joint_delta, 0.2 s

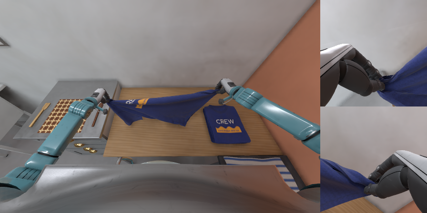R joints 27 59 -44 102 8 -38 61, 538 -348 1182, 42 -1 -91, 91 0 42, 1, tips 15 37 125, 21 52 126, 2 52 126. L joints 5 34 -12 97 13 -35 25, 522 338 1123, 42 0 -91, -91 0 -42, 0, tips 15 -30 125, 21 -44 123, 5 -45 125. Torso joints 608. Base. Head 0 55. Camera 85 0 1655, 57 0 -82, 0 -100 0

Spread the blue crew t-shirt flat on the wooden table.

R511470494453492521487499t506541478i497475487m503486492 L533482481436499533488500t505458480i496520487m501510493
